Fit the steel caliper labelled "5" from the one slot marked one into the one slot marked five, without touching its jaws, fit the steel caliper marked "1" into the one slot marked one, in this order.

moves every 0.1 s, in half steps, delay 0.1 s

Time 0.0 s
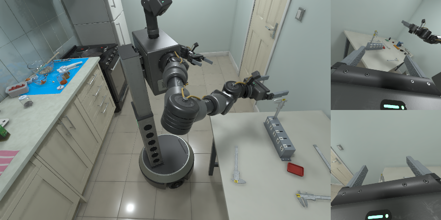C543 R610619406597507521521501402110e500593346 L556647515562507422426472439110e492678619

hold
B500500498
B500500493
B501500486
B502500478
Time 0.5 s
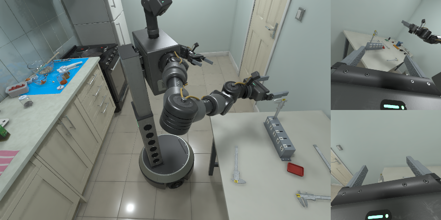C543 R608619404598507520520501402110e499594346 L557647514561507421425472440110e493678618

R498500498 B502500471
B502500464
R498500498e498508502 B503500458
Re496510500 B504500451
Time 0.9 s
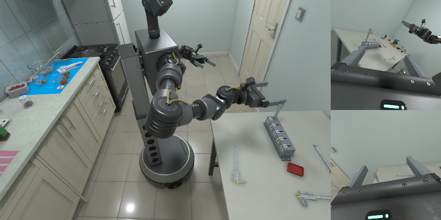C543 R600619392599507511511501401110e488593344 L559647506553507416420472447110e504678616

L500500498 B504500446
R500500498 B504500441
B504500435
B505500430
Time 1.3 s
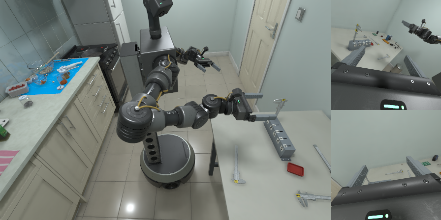C543 R583619371600507495495501400110e465595343 L561647491539507408412472461110e524678609

Re496508500 B505500426
R498500500 B506500423
B506500419
B506500417
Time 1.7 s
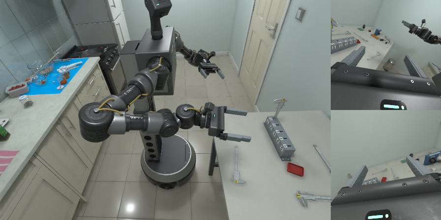C543 R555619348596507473473501404110e434596347 L560647470518507402406472481110e548678594

B506500415
B506499413
B506499412
B506499412
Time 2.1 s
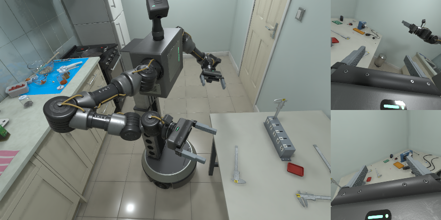C543 R518619331586507450450501413110e401595359 L553647448493507401404472505110e573678571

B506499413
B506499415
B506499416
B506499418
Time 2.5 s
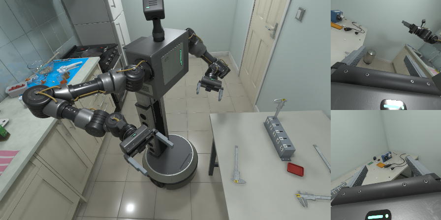C543 R478619323571507430430501429110e371595380 L541647427468507405409472529110e591678541

B506500420
B505500426
B505500428
B505500432
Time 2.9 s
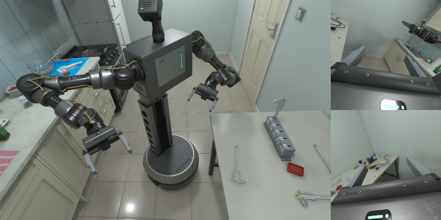C543 R441619325554507416416501446110e349595405 L526647412447507415417472549110e600678511

B504500438
B504500444
R502500500 B504500450
B503500455
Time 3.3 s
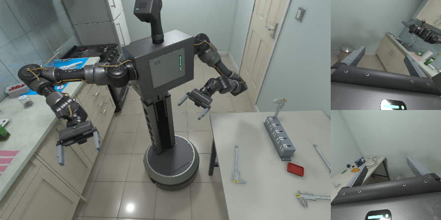C543 R413619332538507408407501462110e336595429 L512647403433507426427472563110e603678486

B502500462
Re502494496 B502500469
R502498500 B502500476
L502500500 B501500483
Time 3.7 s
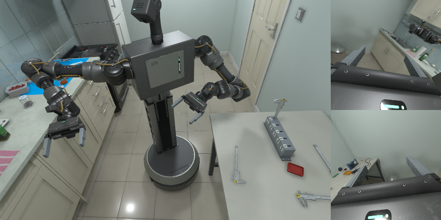C543 R397619339528507404404501472110e331595444 L502647399426507433434472570110e602678471

R504500498e501490494 L504500500 B501500490
hold
hold
hold
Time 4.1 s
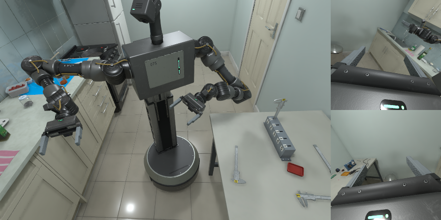C543 R393619340525507403403501475110e330593448 L501647398424507435436472572110e601678466

hold
L518510504500498498500
L539522510500496498495
L567536517500492496500
L588544524500488496491
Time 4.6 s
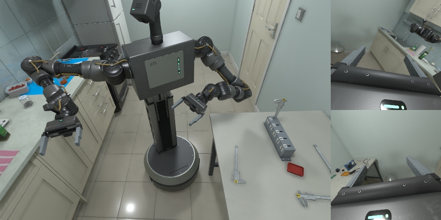C543 R393619340525507403403501475110e330594447 L504649399425508434435472571110e604678471

L599548529500488496500
L601550531501488494497
L599548533501488494500
R498500500e497514508 L597546535501486494496
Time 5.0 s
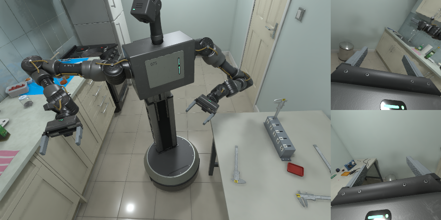C543 R394619341525507404403501475110e330594447 L523659404431511429429474565098e614674495

Re497514508 L597542537501486494500
L598540539501488494496
L598538541501488494500
L598538543501486494497e528406577
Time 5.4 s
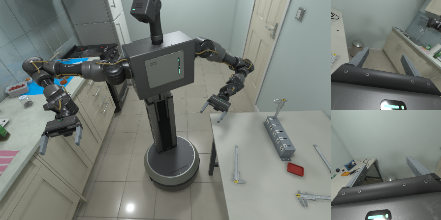C543 R394619341525507404403501475110e329595448 L544668412438514423422477558090e621660518

L598536545499486494500e528398561
L600536547499486494496
L600534547500486496500
L600532547500486496496
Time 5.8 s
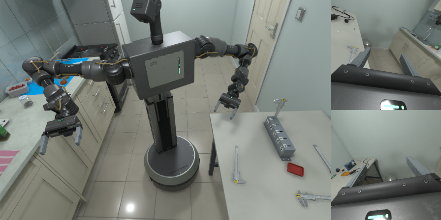C543 R394619341525507404403501475110e329595448 L564675421446517418416481551083e627639532

L602530547501486494500
L602530547501486494496
L602528547501484494500
L603528549501484494495
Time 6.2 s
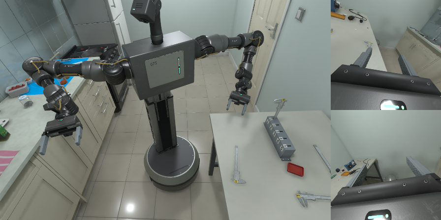C543 R394619341525507403403501475110e329595448 L585681431454519413411484543075e632620531

L604526547501484494500
L604526545501482494495
R502500500e503486492 L608524544501480492500
L608524542501480492495
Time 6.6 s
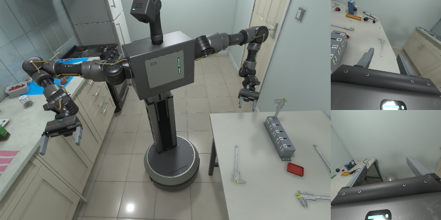C543 R394619340525507403403501475110e329595448 L606686441465522409407488534065e634612528

L611524534501480492500
R498500500e497512506 L614524526501480492493
L615522514501478492500
L614522506501476492497
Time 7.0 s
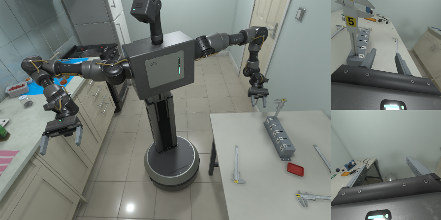C543 R394619340525507404403501475110e329594448 L628691448477524406403494522053e633613529

L595518498501478492500
L567512493501484494500
L537508494500490496500
hold
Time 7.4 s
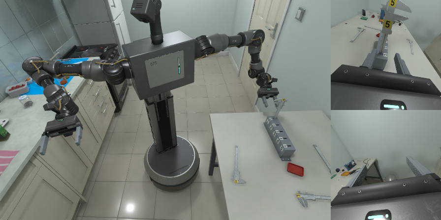C543 R394619341525507404403501475110e329595448 L647694448491526404400499509050e632619532

hold
hold
hold
L500504486500498502496
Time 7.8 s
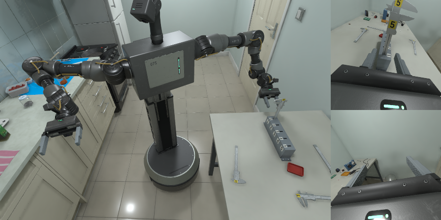C543 R393619341525507403403501475110e329595448 L649694448493526404400500507050e631620532

L497508470500498502488
L495512451
L494516443502500500484
L496514443
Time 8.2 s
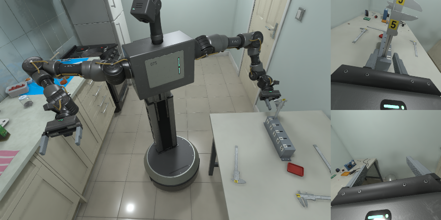C543 R394619341525507403403501475110e329595448 L648696442493525403400500507038e631623533

L497512451
L497508468
L498506480
L499504492
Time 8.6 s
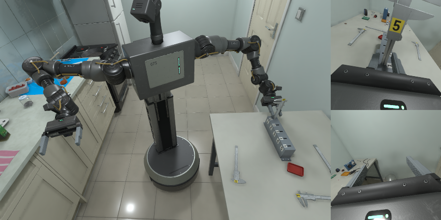C543 R394619340525507403403501475110e329595448 L648698432493526404400499507032e629630533

hold
L500500500
L500500500500500500468
hold
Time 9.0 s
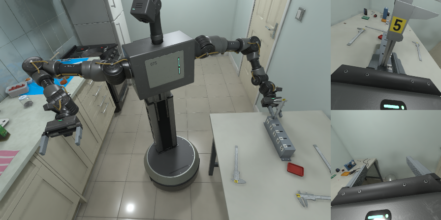C543 R394619340525507403403501475110e329595448 L647699431493526404400499507032e629631533

hold
hold
hold
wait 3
L500484500
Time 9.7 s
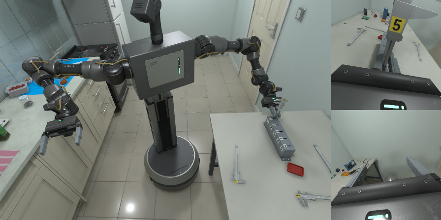C543 R394619340525507403403501475110e329595448 L647699431493526404400499507015e629631533

L500464500
L500438500
L500420500
L498410498
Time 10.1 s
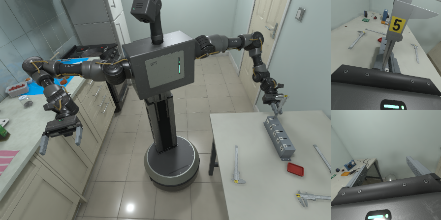C543 R394619340525507403403501475110e329595448 L648690431494526404400499506015e631624532

L497414490
R500500500 L497440455
L497470417
L497490397498498500500
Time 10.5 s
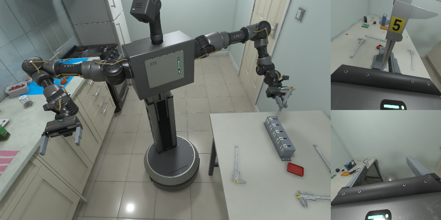C543 R393619340525507403403501475110e329595448 L647676425493526404400499507015e634606525

L497498395
L495498395e475660493
L493496393e481640452
L490498390e488606422
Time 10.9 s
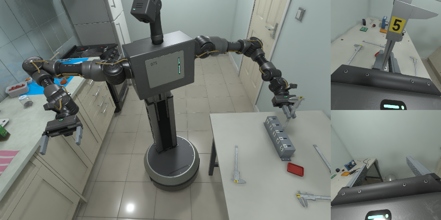C543 R394619341525507403403501475110e329595448 L646675403494525403400499506015e631632528

L489500392
L492508411
L495516437
L495520467
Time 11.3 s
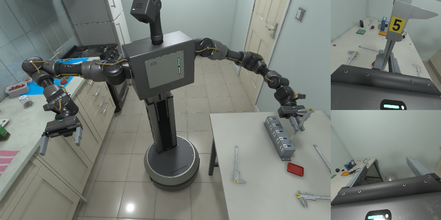C543 R394619340525507403403501475110e329595448 L645676383494526404400500506015e629649512

L497516490
L500508500500500498500
R500500500e503486492 L500502502
Re503486492 L500498502
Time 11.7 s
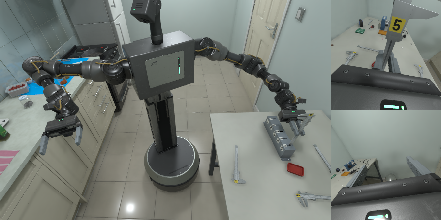C543 R394619341525507403403501475110e329595448 L644679381494526404400500506015e628652507

hold
hold
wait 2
L498498500
hold
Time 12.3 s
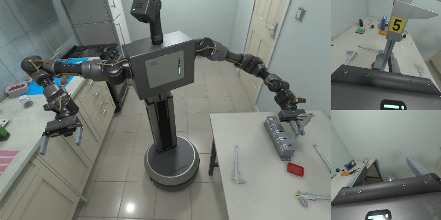C543 R394619340525507403403501475110e330593447 L644679381494526404400500506015e628652508

hold
L500498500
R498500502e497514508 L500498498
Re497514508
hold
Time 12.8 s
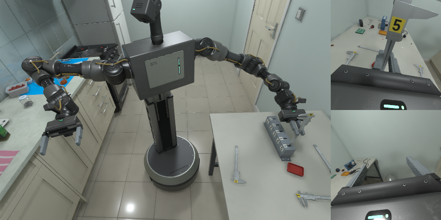C543 R394619340525507403403501475110e329594448 L644679381494526404400500506015e628652507

hold
L496502502
L494504501
L496506502
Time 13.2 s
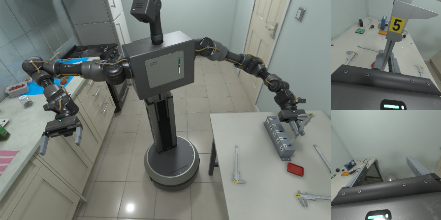C543 R394619340525507403403501475110e329595448 L644679381494526404400500506015e628652507

L498506500
L500506500
hold
hold
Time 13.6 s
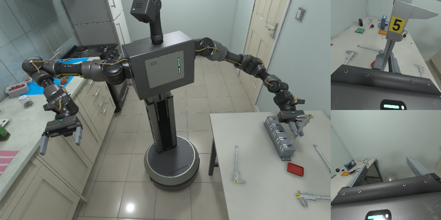C543 R394619340525507403403501475110e329595448 L644681381494526404400500506015e627653507

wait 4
L500500502
L500502502
L500506500
L500508500
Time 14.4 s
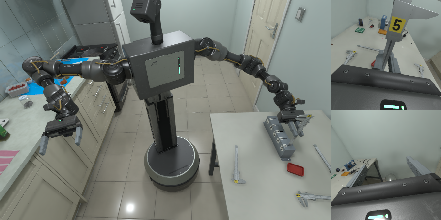C543 R394619341525507403403501475110e329595448 L644681381494526404400500506015e627653508

L500508500
L500506500
hold
hold
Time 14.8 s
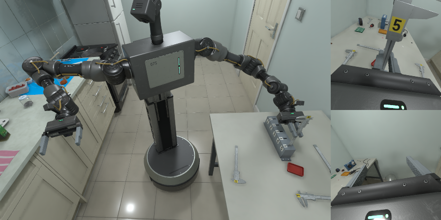C543 R394619340525507403403501475110e329595448 L644683381494526404400500506015e627654507

hold
hold
hold
L502500502
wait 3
L500512500
L498528500
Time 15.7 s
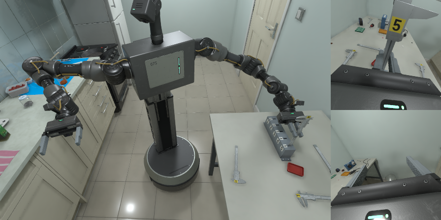C543 R394619341525507403403501475110e329595448 L644683381494526404400500506015e627654507

L498550500500502502500
L498562500
L500558500
L500546500
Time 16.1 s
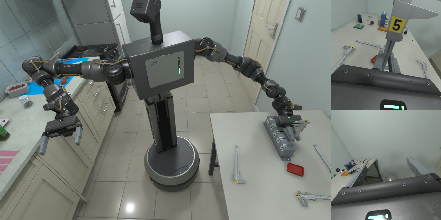C543 R394619341525507403403501475110e329595448 L644692381493526404400500507015e625658505

L500528500
L498514500
hold
hold
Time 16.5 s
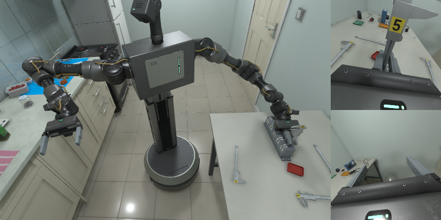C543 R394619341525507403403501475110e329595448 L644699381493526404400499507015e623661503

hold
L500500500500500500525
hold
hold
hold
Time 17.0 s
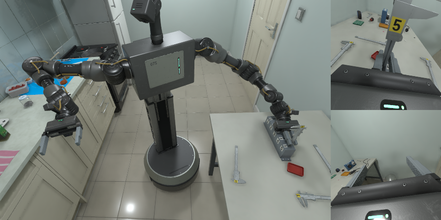C543 R394619341525507403403501475110e329595448 L644699381493526404400500507024e623661503

hold
hold
L501498512
L503492532
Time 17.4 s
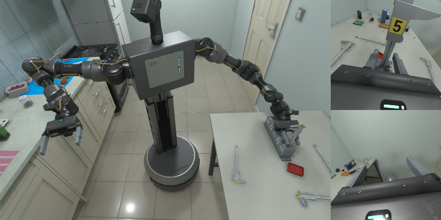C543 R394619341525507403403501475110e329595448 L644699381493526404400500507040e623661503

R502498500e503488494 L498486556504500498503
L488482575512502499500
R500500502e500506502 L473488567522504498500
Re497510506 L458498538530506497500
